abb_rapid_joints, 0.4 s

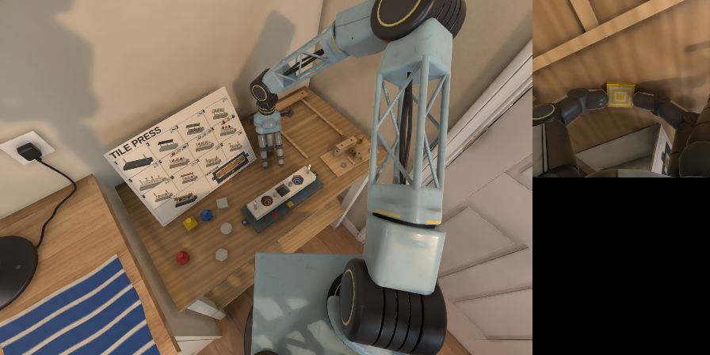R joints 10 55 40 102 -50 43 -135, 687 217 808, -2 -1 -100, -98 -22 2, 31, tips 0 -29 158, 30 124 158, 0 25 159, -30 124 158. Torso joints 510. Base. Head 1 59. Camera 8 205 1646, 52 1 -85, 2 -100 0
MoveAbsJ [9.6,55.4,39.6,101.9,-49.9,43.3,-135.4], vmax, fine, tool0;
g_MoveTo 31.2;
Set_thumb [0.0,-29.5,157.8];
Set_index [30.3,124.0,157.6];
Set_middle [0.0,25.0,159.4];
Set_ring [-30.3,124.0,157.6];
Set_torso [510.4];
Set_base [0.0,0.0,0.0];
Set_head [1.3,58.7];

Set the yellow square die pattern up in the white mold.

MoveAbsJ [9.7,50.6,39.0,105.5,-45.8,42.4,-125.6], vmax, fine, tool0;
g_MoveTo 15.4;
Set_thumb [0.0,-25.7,156.4];
Set_index [30.3,110.7,168.0];
Set_middle [0.0,20.1,158.0];
Set_ring [-30.3,111.6,167.3];
